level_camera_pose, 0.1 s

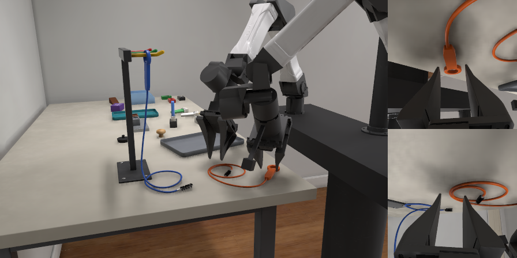R 52 303 840, -30 75 -59, 88 -2 -47, 32. L 175 303 757, 25 82 52, -90 0 44, 36. Camera 331, -1 26 96, 100 3 0
R513576460470575441588498453032 L544576439525582552410500544036

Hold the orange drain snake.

R513578459470575441588498453032 L544578440525582552410500544036
